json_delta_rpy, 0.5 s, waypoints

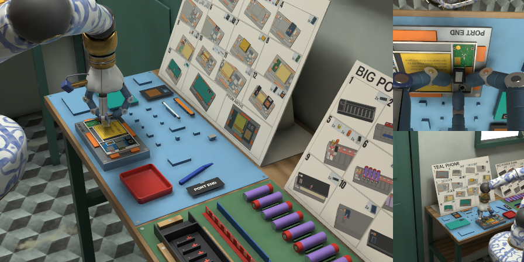R 409 -71 30, 0 0 -100, 68 74 0, 23, tips 0 -20 133, 17 10 133, -17 9 132. Base. Camera -206 -1054 717, 57 62 -53, 73 -68 0

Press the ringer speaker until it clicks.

{"arm": {"position": {"x": 0.0, "y": 0.2, "z": 12.2}, "thumb": {"thumb_x": 0.0, "thumb_y": 0.1, "thumb_z": 0.0}, "index": {"index_x": 0.2, "index_y": 0.0, "index_z": 0.1}, "middle": {"middle_x": 0.6, "middle_y": 0.3, "middle_z": -0.2}}}
